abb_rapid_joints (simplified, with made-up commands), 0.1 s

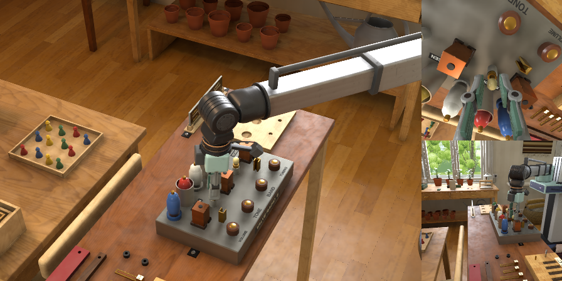R joints -53 93 260 260 -1 -90 -161, 652 785 103, 5 2 -100, -55 83 -1, 24. Torso joints 637. Base. Camera 142 1767 1204, 35 -67 -65, -89 -46 -1
MoveAbsJ [-52.8,92.6,259.6,259.7,-1.4,-89.8,-160.9], v10, fine, tool0;
g_MoveTo 24.3;
Set_torso [637.2];
Set_base [0.0,0.0,0.0];

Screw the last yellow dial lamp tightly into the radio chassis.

MoveAbsJ [-52.5,92.6,264.7,264.9,0.0,-92.3,-166.1], v300, fine, tool0;
g_MoveTo 0.3;
Set_base [0.1,0.1,0.0];
